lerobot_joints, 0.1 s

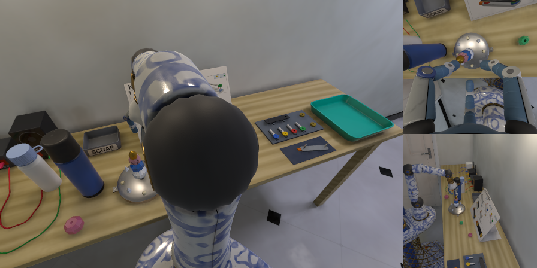R joints 28 -7 -4 115 13 60 126, 399 -155 1129, 29 6 -96, -91 -28 -29, 45, tips 0 -31 147, 26 15 147, -26 15 147. Torso joints 536. Base. Camera -11 86 1563, 43 -57 -70, -80 -60 0
{"j1.pos": 28.3, "j2.pos": -6.8, "j3.pos": -3.8, "j4.pos": 114.9, "j5.pos": 13.0, "j6.pos": 59.8, "j7.pos": 125.5, "grip.pos": 32, "thumb_x.pos": 0.0, "thumb_y.pos": -30.6, "thumb_z.pos": 146.6, "index_x.pos": 26.4, "index_y.pos": 15.4, "index_z.pos": 146.7, "middle_x.pos": -26.3, "middle_y.pos": 15.3, "middle_z.pos": 146.7, "t1.pos": 535.8, "forward.pos": 0.0, "left.pos": 0.0, "turn_left.pos": 0.0}

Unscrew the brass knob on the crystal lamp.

{"j1.pos": 26.9, "j2.pos": -2.2, "j3.pos": -0.1, "j4.pos": 109.4, "j5.pos": 7.8, "j6.pos": 65.1, "j7.pos": 139.5, "grip.pos": 32, "thumb_x.pos": 0.0, "thumb_y.pos": -30.6, "thumb_z.pos": 146.7, "index_x.pos": 26.8, "index_y.pos": 15.1, "index_z.pos": 146.7, "middle_x.pos": -26.7, "middle_y.pos": 15.0, "middle_z.pos": 146.7, "t1.pos": 535.8, "forward.pos": -0.1, "left.pos": 0.2, "turn_left.pos": 0.0}
